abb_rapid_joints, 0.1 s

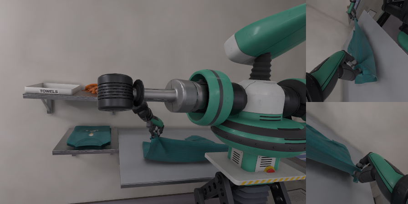R joints -60 39 14 141 -23 -25 62, 319 -291 928, 47 0 -88, 88 -1 47, 0, tips 14 43 122, 17 58 126, 4 58 126, -13 50 121, -27 51 109. L joints 81 107 -99 133 114 -37 -82, 330 286 1005, 38 0 -92, -16 99 -6, 0, tips 16 -45 122, 18 -59 125, 4 -58 125, -13 -52 121, -28 -54 109. Torso joints 353. Base. Camera -495 517 1354, 95 -24 -19, -23 -97 9
T_ROB_R: MoveAbsJ [-59.6,38.8,14.1,140.7,-23.3,-24.7,61.9], vmax, fine, tool0;
T_ROB_R: g_MoveTo 0.0;
T_ROB_R: Set_thumb [13.7,43.0,122.4];
T_ROB_R: Set_index [17.4,58.4,126.4];
T_ROB_R: Set_middle [4.4,57.8,126.2];
T_ROB_R: Set_ring [-13.2,50.0,121.5];
T_ROB_R: Set_little [-27.2,51.2,109.3];
T_ROB_L: MoveAbsJ [80.5,107.1,-98.7,133.0,113.7,-37.1,-82.0], vmax, fine, tool0;
T_ROB_L: g_MoveTo 0.0;
T_ROB_L: Set_thumb [15.7,-44.6,121.6];
T_ROB_L: Set_index [18.1,-59.3,125.5];
T_ROB_L: Set_middle [3.6,-57.9,125.2];
T_ROB_L: Set_ring [-12.8,-52.4,121.3];
T_ROB_L: Set_little [-28.1,-54.0,109.3];
Set_torso [352.7];
Set_base [0.0,0.0,0.0];

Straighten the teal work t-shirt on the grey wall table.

T_ROB_R: MoveAbsJ [-61.3,36.1,12.6,138.9,-25.4,-22.2,61.1], vmax, fine, tool0;
T_ROB_R: Set_thumb [18.6,70.5,108.1];
T_ROB_R: Set_index [19.9,36.4,117.4];
T_ROB_R: Set_middle [4.8,46.7,120.3];
T_ROB_R: Set_ring [-13.0,50.0,122.0];
T_ROB_R: Set_little [-27.1,51.2,109.3];
T_ROB_L: MoveAbsJ [78.3,106.7,-100.8,132.5,113.4,-37.1,-84.1], vmax, fine, tool0;
T_ROB_L: Set_thumb [19.0,-68.9,108.6];
T_ROB_L: Set_index [19.8,-40.5,118.1];
T_ROB_L: Set_middle [4.4,-48.6,120.9];
T_ROB_L: Set_ring [-12.7,-53.0,121.1];
T_ROB_L: Set_little [-28.0,-54.0,109.3];
Set_base [0.0,0.1,0.0];
